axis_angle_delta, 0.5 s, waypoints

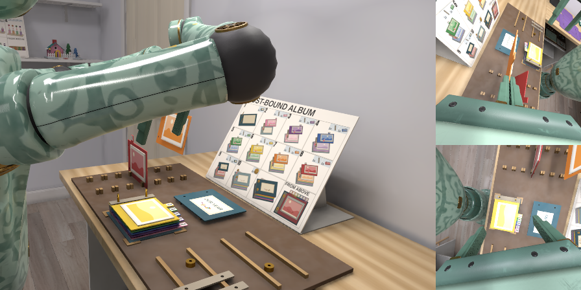R 428 -30 219, -13 32 -94, 92 40 1, 100. L 577 275 212, -10 -71 -70, -97 -10 23, 1. Camera 111 -741 401, 53 81 -25, 84 -54 5

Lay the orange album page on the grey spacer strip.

right position: 0.0 0.0 0.0
left position: -5.8 -8.6 0.9; rotation: -0.04 0.94 0.35 34.2; gripper: 0.0
